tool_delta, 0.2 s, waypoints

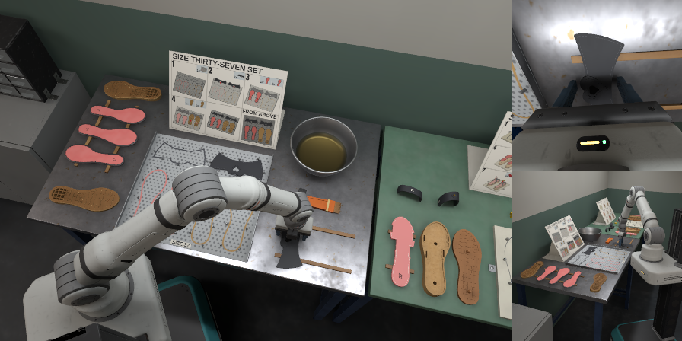R 116 1234 436, 0 100 0, 98 0 -19, 76. Base. Camera 2105, 0 88 48, 100 0 0

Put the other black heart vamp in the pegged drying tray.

R500500500500500500472 B500500500
